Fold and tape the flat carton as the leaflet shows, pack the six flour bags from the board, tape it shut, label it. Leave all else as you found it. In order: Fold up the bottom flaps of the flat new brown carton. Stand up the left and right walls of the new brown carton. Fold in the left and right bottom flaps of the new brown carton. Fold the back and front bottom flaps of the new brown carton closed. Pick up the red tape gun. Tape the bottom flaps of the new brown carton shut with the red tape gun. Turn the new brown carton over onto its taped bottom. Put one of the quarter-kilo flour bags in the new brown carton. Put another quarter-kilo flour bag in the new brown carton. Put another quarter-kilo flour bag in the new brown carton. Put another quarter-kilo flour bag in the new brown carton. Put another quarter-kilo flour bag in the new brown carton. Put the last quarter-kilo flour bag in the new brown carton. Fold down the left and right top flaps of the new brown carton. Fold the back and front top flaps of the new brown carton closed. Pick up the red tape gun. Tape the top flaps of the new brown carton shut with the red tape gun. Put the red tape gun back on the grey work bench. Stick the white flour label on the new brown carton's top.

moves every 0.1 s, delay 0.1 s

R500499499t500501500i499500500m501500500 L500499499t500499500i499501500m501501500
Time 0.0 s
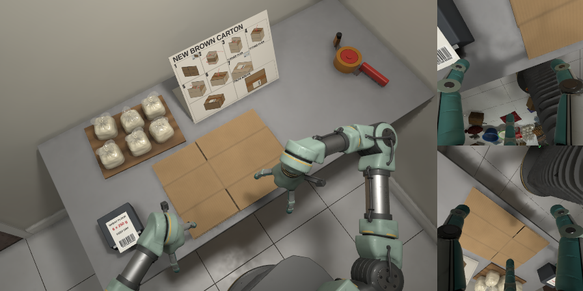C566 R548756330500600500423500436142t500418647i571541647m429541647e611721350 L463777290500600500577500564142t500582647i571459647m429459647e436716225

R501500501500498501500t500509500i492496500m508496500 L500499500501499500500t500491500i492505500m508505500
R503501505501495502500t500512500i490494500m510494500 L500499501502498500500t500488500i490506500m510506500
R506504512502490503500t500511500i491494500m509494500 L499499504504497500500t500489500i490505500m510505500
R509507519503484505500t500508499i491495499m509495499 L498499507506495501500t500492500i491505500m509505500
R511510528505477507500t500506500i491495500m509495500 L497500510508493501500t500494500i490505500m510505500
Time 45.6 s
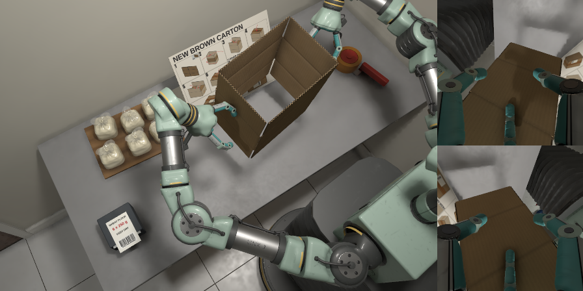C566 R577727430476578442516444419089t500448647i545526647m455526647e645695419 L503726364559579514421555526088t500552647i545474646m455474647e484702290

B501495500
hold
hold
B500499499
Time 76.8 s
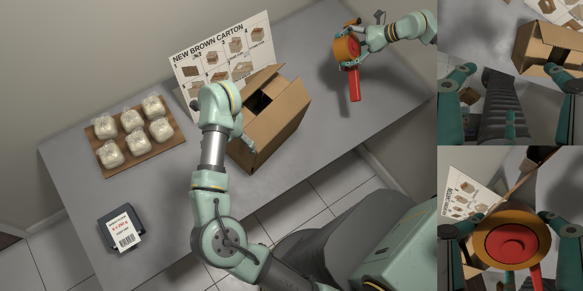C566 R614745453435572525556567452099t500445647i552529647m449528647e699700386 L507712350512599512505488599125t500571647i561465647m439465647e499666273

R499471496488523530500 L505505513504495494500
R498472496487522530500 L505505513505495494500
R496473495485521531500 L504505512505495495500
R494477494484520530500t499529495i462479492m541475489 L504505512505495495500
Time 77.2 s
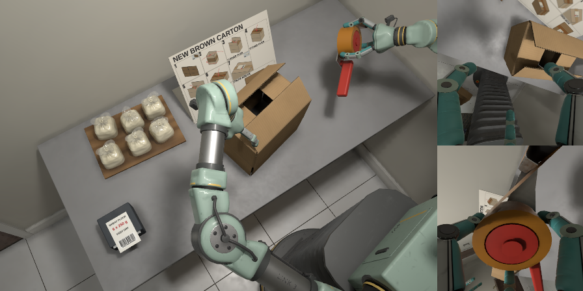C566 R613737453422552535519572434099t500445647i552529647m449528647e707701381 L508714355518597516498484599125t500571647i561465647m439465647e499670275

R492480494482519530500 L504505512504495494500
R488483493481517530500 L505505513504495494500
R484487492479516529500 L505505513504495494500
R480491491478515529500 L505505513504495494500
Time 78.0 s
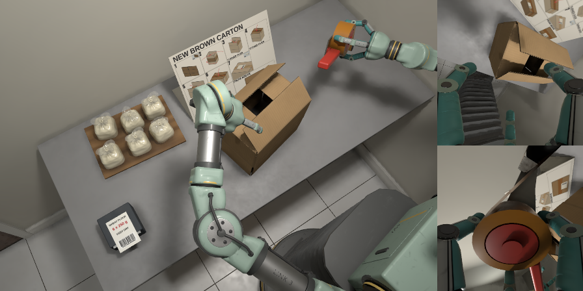C566 R603730450415518549456528415099t500445647i552528647m449528647e710704379 L511717365527592527486477596125t500571647i561465647m439465647e498677279

R474497488474512527500 L505505512503495494500
R474498488474512527500t499529495i462481492m541474488 L505504512503496494500
R474498489474512528500 L505505512503496493500
R473499489474512528500 L505505513504496493500
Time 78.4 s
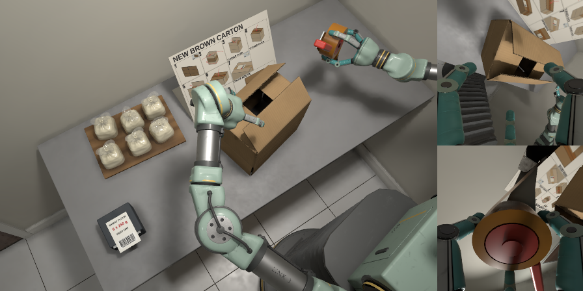C566 R595729447418509557443490419099t500445647i552528647m449528647e705706382 L513719369532590531479475595125t500571647i561465647m439465647e499680281

R473498489474512528500 L505505513504495493500
R474498489475511526500 L504505512503495494500
R477498490478511524500 L504504511503496494500
R481498491482509520500 L504503508503497495500
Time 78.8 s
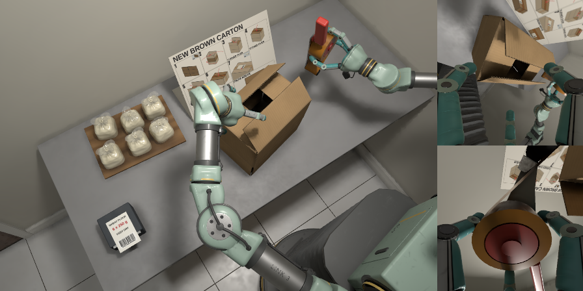C566 R587729445424502565442452434099t500444647i552528647m449528646e698711385 L514721374536586535473474593125t500571647i561465647m439465647e499684283

R485498493486507515500 L504502506
R490497494491504510500 L503501503501498498500
Ri462482493m540474489
R498497497 L501499499
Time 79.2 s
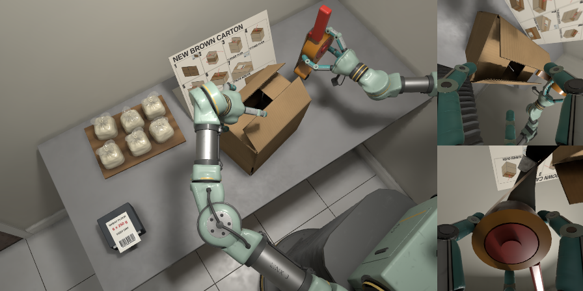C566 R582729443429500570447434447099t500444647i552528647m449527646e693715388 L515722377539584538470473591125t500571647i561465647m439465647e500687285

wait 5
L501498497
hold
Rt499531495i462483493m541473488
hold
hold
R499500497t499530495m540474489 L501504497501500500500
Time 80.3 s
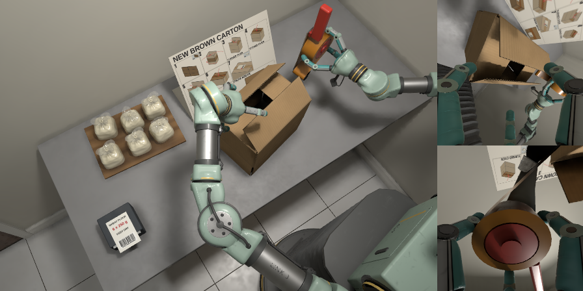C566 R582729443429500571447433447099t500444647i552528647m449527646e692716388 L516722377539584538469473591125t500571647i561465647m439465647e500687285

R497503496 L502511497t500498500
R495509495499499500500 L503524498502499499500t500494501i495502501m505502501
R492513493 L503534498502499498500t500496500i498501500m502501500
R491517492499498501500 L504543499502498498500t500495501i494503501m506503501
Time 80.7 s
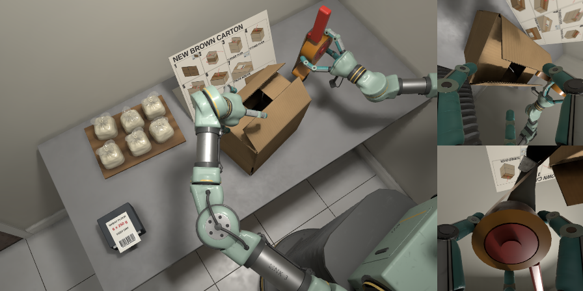C566 R581731443429500571447433447099t500444647i552528647m449527646e691717388 L516726377539583539469472591120t500567647i559466647m441466647e499689284

R490519491 L504549499t500487501i483510501m517510501
R492517491 L504549499501499499500t500499499i498501499m502501499
R493514492 L504546499501499499500t500501499i500500499m500500499
R495509493 L504541500t500506499i502499499m497498499
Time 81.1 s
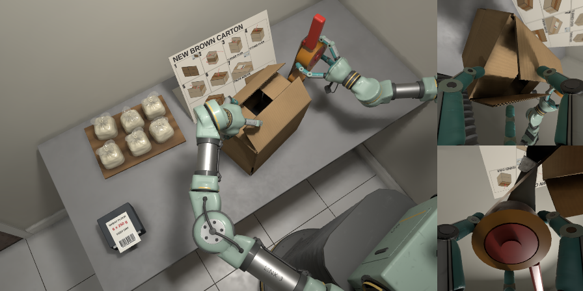C566 R578737441428500569449432447099t500444647i552528647m449527646e689720388 L517741377540582541467472590103t500561647i551471648m449471648e497699283

R496506494 L503536499t500497501i492505500m508505500
R497503495 L503532499m510505500
R497501495 L502529499t500491501i492505500m511504500
R495500494 L501525499t500493500m507500500
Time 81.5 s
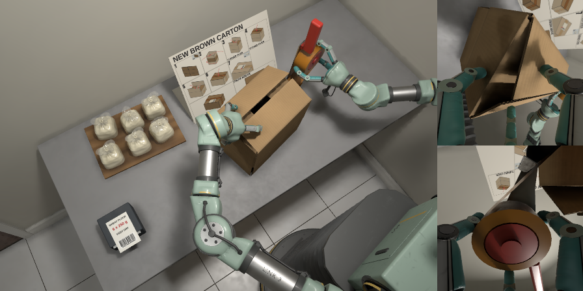C566 R577740439428500569449432447099t500444647i552528647m449527646e688723388 L518751378540581542466471589099t500563647i546474647m450475647e497706282

R493499493 L501521499m506498500
R491499491 L501517499m507499500
R490498489
R490498489 Lm506499501
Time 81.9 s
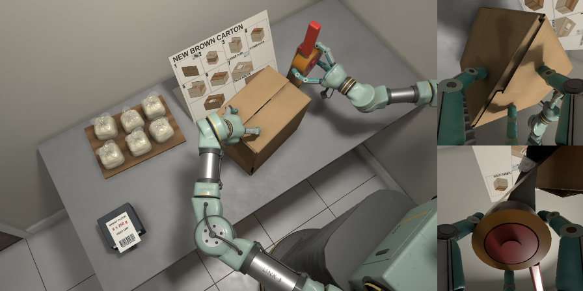C566 R575740437428500569449432447099t500444647i552528647m449527646e686724388 L518754378540581543466470589095t500560647i546474647m452477646e497709282

R490498489 Lt500499500i499500500m504497501
R492498491t499531495i463483493m541473488 Li500499500m503496501
R492498492e492500503 Lt500501500i501499500m502495501
Rt499530496m540472488 Li501499500m501495501
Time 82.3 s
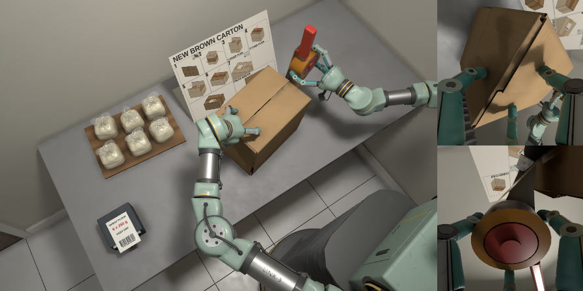C566 R573740435429500570448433447099t500443646i553526647m450527647e684725389 L518754378541581542467470589096t500561646i547474647m451478646e497709282

Li501499500
Rt499531496i462487494 Lt500495500i496502500m506497501
Li496502500m506497501
hold
Ri461489494m538471488 Lt500496501i497501500
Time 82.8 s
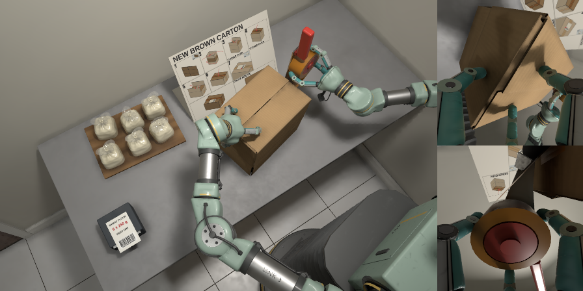C566 R573740435429500570447434446099t500442647i554525647m451527647e683724389 L518755378541580543466470589097t500561646i547473647m450477646e497710282

Lm505497501
R496496495498499502500
R496493495498499501500
R496487494499499501500
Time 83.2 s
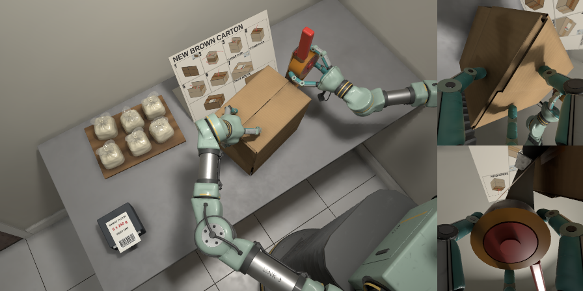C566 R573740435429500570447435446099t500442647i554525647m451526647e683724389 L518755378541580543466470589097t500561646i547473647m450477646e497710282

R495481494499499501500i461490494m538470488
R495475494500499500500 Li498501500
R494471493501499500500
R494469493501499499500
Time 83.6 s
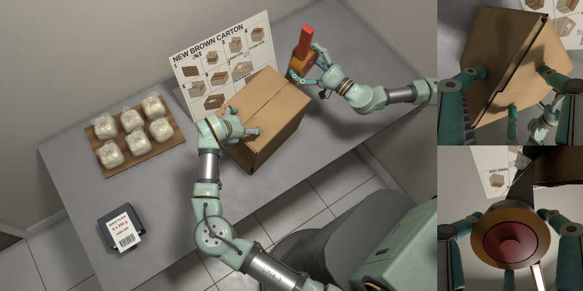C566 R572735434429500570445437445099t500442647i554525647m451526647e683722390 L518755378541580543466470589097t500561646i547473647m450477646e497710282

R494469493502499498500i461491494m537470488
R494470493502499498500
R493472492503499497500
R492476490504499497500i461491494m535470489e493486505
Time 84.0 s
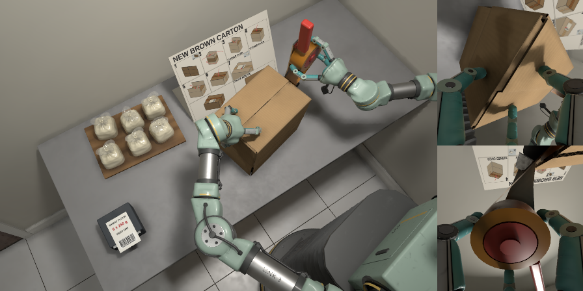C566 R571727433429501570443441442099t500442647i553526647m450526647e683719391 L518755378541580543466470589097t500561646i547473647m450477646e497710282

R490479488505499496500e491488505
R488485486505499495500
R486489485506499494500
R485495484506499494500t499533495i466486494m539474489
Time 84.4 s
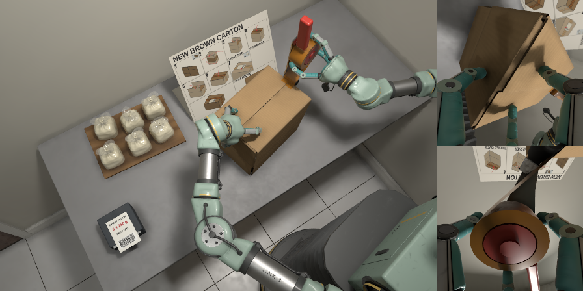C566 R568721430428500569440448439100t500442647i549529647m446523647e681715392 L518755378541580543466470589097t500561646i547473647m450478646e497710282

R485498484506500494500
R484502482506500494500t499533495i467484494m541476489
R482503481506500494500
R480504479506500494500
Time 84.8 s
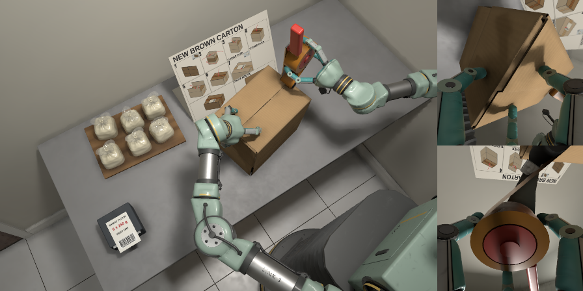C566 R564721425428500569437456435099t500443647i548530647m445523646e676715393 L518755378541580543466470589097t500561647i547473647m450478646e497710282

R479504477506500494500t499532495i468482494m542476490
R477504475506500494500
R475504473505500495500t499531495i470480494m543477490e467507503
R473504471504500495500
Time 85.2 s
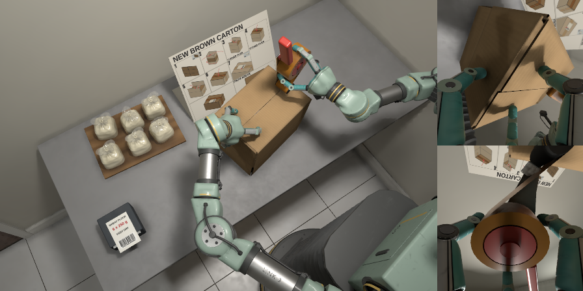C566 R557721419428500570435465433099t500444647i547531647m444524646e669717395 L518755378541581542466470589097t500561647i546473646m450478646e498710282

R471505470503500496500t499531495i471479494m544478490
R472505471502499496500
R475505474501499497500
R481506479t499531495i471478494m544478490
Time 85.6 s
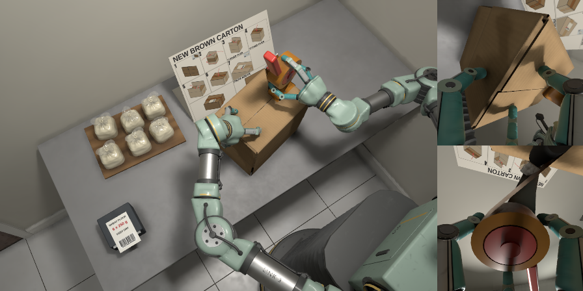C566 R549721410428499570434470431099t500444647i548530647m445525646e658719395 L518755378541581542466470589097t500561647i546473646m450478646e498710283

R486506484500500498500
hold
Rt499531495i471478494m544479490
Rt499531495m545479489
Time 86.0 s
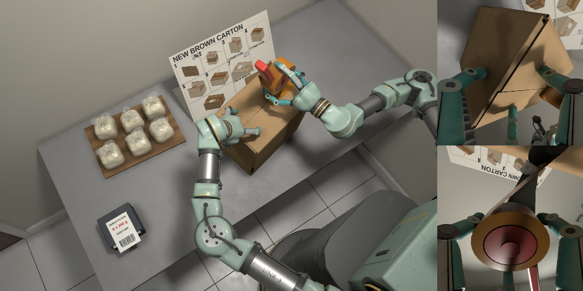C566 R545721406428499570433472431099t500444647i548529647m445526647e651721395 L518755378542581542466470589097t500561647i546473646m450478646e498710283

Rt499531495i472478494
Rt499531495m545478489
Rt499531495m545478489
Rt499530495m545477488
R499507499t499530495 L498503497
R498507497500500498500t499530495m545477489e496499500 L495497494498500502500
R496506495501500497500t499530495m544478489 L489486487
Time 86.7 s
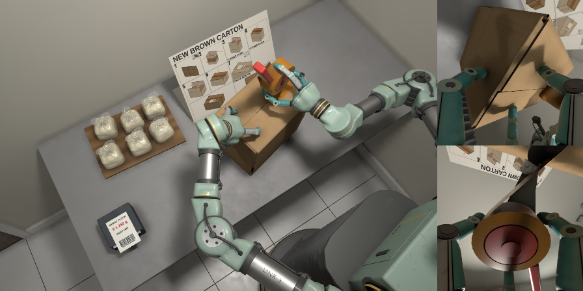C566 R544720406428499570433472431099t500445647i550529647m447527647e650722394 L518755378541581542466470589097t500561647i546474646m450478646e498710283

R494506493502500496500t499530495m544478490 L482473480498500503500t500497500m505499501
R491506490503500495500t499530495 L476458473498500503500i501499500m503498500
R489506487505499494500t499530495i471477494m544478489 L473446469499500503500i503498500m499497500
R487507484506499492500t499530495i471478494m546477488 L473439468499499503500i504498500m497496500
